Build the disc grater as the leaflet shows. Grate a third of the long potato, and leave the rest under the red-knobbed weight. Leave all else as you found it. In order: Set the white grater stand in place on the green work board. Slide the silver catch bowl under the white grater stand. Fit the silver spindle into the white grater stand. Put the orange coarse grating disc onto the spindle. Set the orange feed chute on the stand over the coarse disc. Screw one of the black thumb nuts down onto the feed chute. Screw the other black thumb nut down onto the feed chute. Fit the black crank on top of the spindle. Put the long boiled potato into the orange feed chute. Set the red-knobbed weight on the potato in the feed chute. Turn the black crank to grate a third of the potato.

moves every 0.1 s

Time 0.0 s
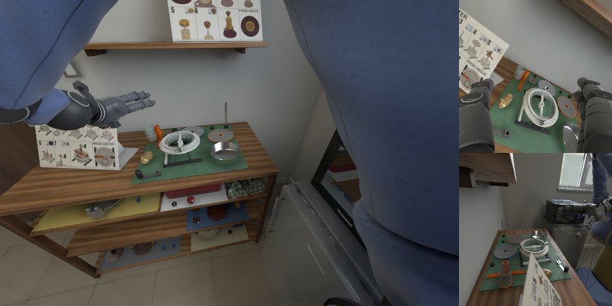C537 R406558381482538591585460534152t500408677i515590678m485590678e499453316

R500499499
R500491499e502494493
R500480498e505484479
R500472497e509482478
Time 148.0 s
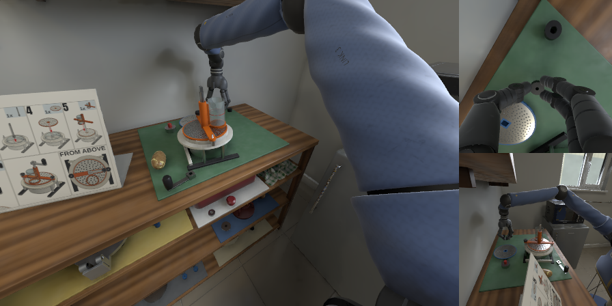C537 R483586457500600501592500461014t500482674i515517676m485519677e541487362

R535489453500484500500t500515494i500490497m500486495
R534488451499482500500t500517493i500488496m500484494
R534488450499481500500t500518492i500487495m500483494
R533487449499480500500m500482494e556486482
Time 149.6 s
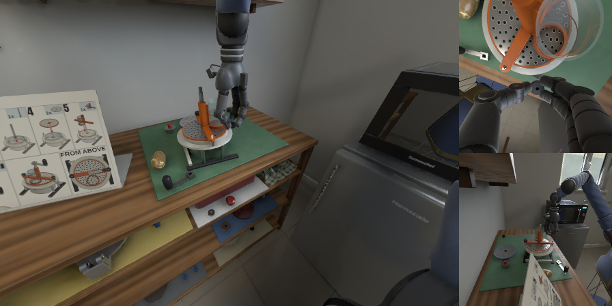C537 R497561365500600501557499582013t500482674i515517677m485519678e601454323

R463492465499481500500
R472495477499484500500
R483497487499489500500
R491498494499494501500t500516494i500489496m500484494
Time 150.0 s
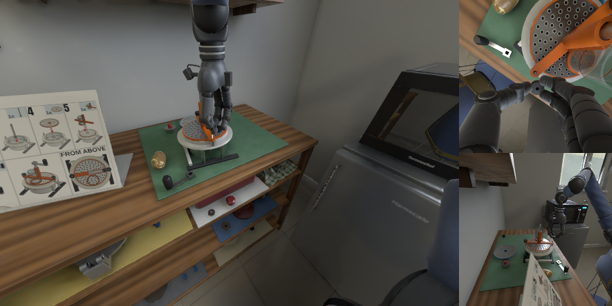C537 R488559356501600501540499592013t500482674i515517677m485519678e593450322

Rt500511496i500492497m500487495
hold
hold
Rt500512495
hold
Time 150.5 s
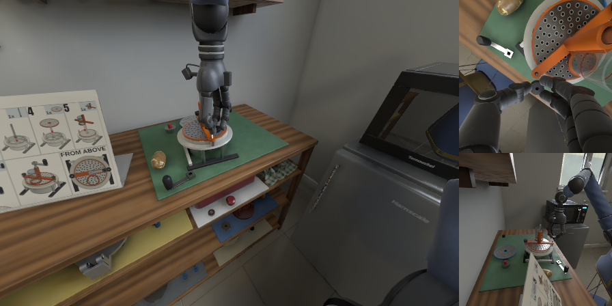C537 R487559356500600500539500592013t500481675i515517677m485519678e593451323

R498499499
R496500499
R495501500
R495501500
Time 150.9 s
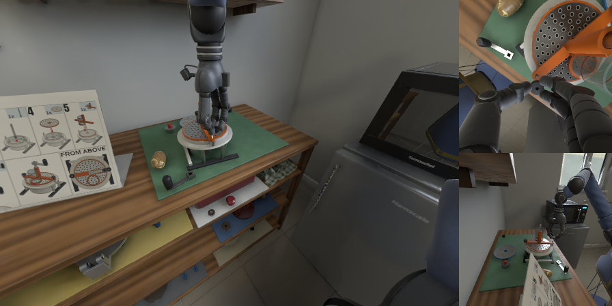C537 R486560356500600500539500592013t500481675i515517677m485519678e592451323

R495500500
R494500500
R494501500
R495501501
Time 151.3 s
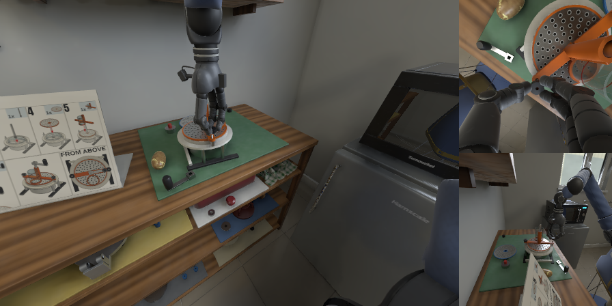C537 R484560357500600500539500592013t500481675i515517677m485519678e590451325

R496502500
R497503499
R498503499
R499503499
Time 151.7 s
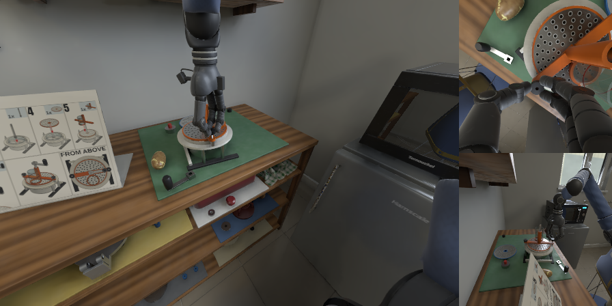C537 R483562357500600500539500592013t500481675i515517677m485519678e588452326

R499504499
R499504499e499501501
R499504499t500513495
R499504499i500493498
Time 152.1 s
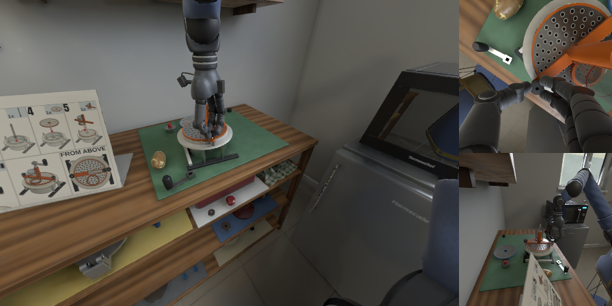C537 R483564357500600500539500592013t500482675i515517677m485519677e588452326

R499503499t500512495
hold
R499499499t500516493i500490496m500485494
hold
hold
Ri500491497
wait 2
R498499499500512500500t500518492i500489496m500484493
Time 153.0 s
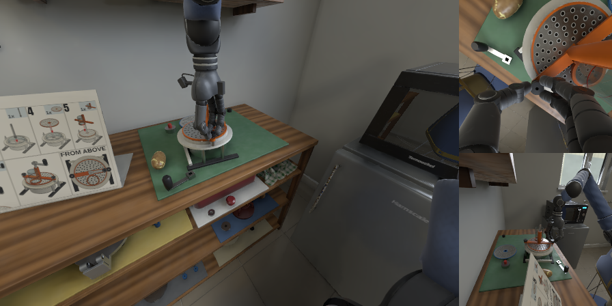C537 R483565357500600500539500592013t500481675i515517677m485519677e588452327

R498499499499526500500t500519492i500488496m500483493
R498499500499537500500t500517493i500490497m500484494
R499499500500545500500t500519492i500488496m500482493e502508509
R499499500500548500500
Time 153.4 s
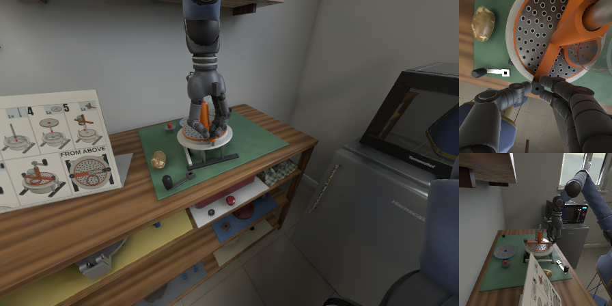C537 R483565358500600500580500560013t500482675i515516677m485519677e589455330

R499500500500548500500e503509509
R499500500499548500500
R500499500499548500500
R500499499500548500500e504509508
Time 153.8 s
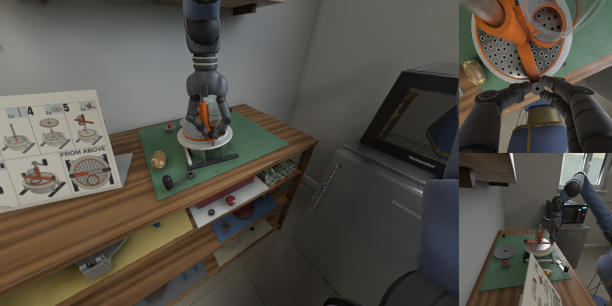C537 R483565358500600500600500499013t500482675i515516677m485519677e590459334

R500499499500548500500
R500499499500548500500e504508508
R501500499500548500500
R501500498499548500500e504509508
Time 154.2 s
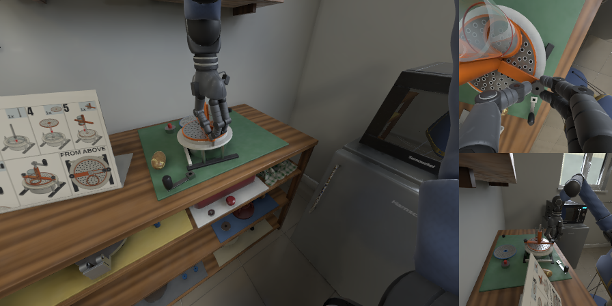C537 R483565359500600500566500425013t500482675i515516677m485519677e591462337

R500499498499547500500
R500499498500546500500e503508507
R500499497500546500500
R500500497500546500500e503508506
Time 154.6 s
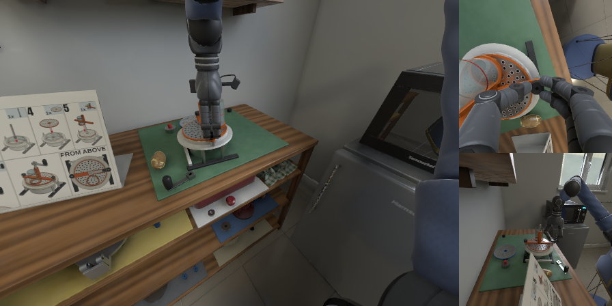C537 R484565358500600500500500400013t500481675i515516677m485518677e592465340

R500500497499546500500
R500499497499545500500e503508506
R499500497500544500500e501498497
R499500497500544500500e500492492
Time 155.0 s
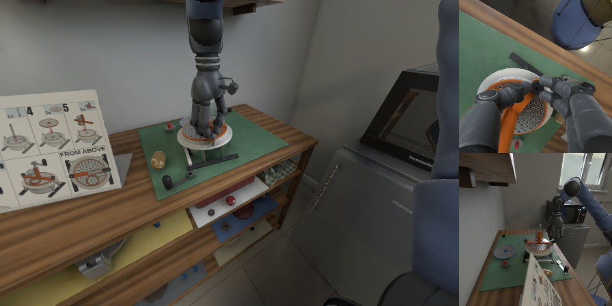C537 R484565358500600500436500423013t500482675i515516677m485518677e592466340

R499499497500544500500
R499500497499545500500e502506505
R499499497499545500500
R498499497500545500500e502508507
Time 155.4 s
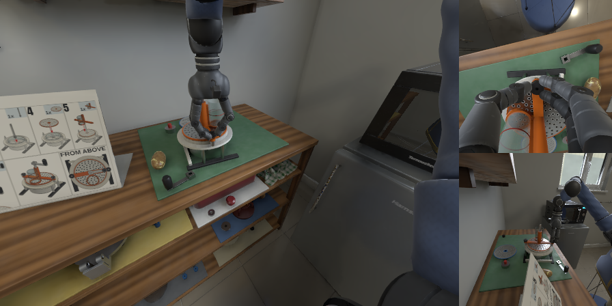C537 R484565357500600500402500482013t500482675i515516677m485518677e592466340

R498500497500545500500e501497497
R498499497500545500500e500492492
R498499498500545500500e501499499
R498500498499545501500
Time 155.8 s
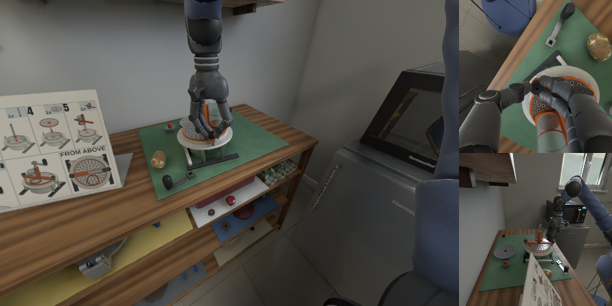C537 R484565357500600500413500549013t500482675i515516677m485518677e592465339

R498499498499541501500e500498498
R498499498500534500500t500519491i500490496m500484493e496480481
R498499498500523499500t500509496i500495498m500492497e496480481
R498499499500509500500t500499500i500499500m500500501
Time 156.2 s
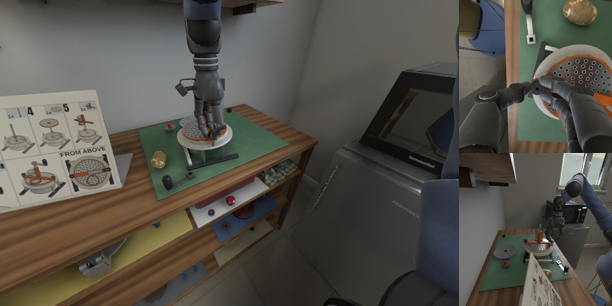C537 R484565357500600500448500586013t500482675i515516677m485520677e590459335

Rt500498500i500501500m500501500
Rt500497500i500503500m500502500
Rt500498500
Rm500502500
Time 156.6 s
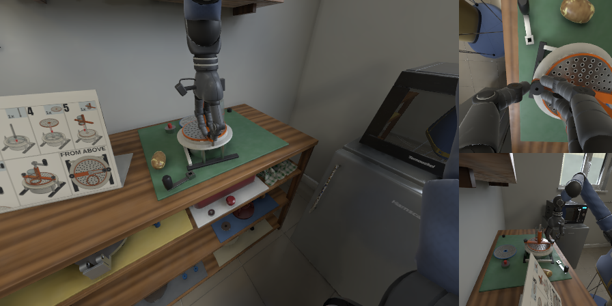C537 R483565357500600500449500586019t500478675i515519677m485521678e590459334

hold
hold
R500499498500493500500t500494501i500507501m500505500
R500498499500481500500i500508501e501497496
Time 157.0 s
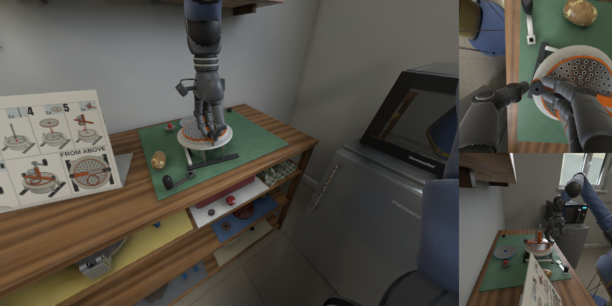C537 R483565357500600500442500581025t500475676i515522677m485524678e591459334

R500497499501469500500t500494501
R500497499501460500500m500502500e500494493
R500498500500456500500t500498500i500502500
R500498500500455500500m500501500e499494493
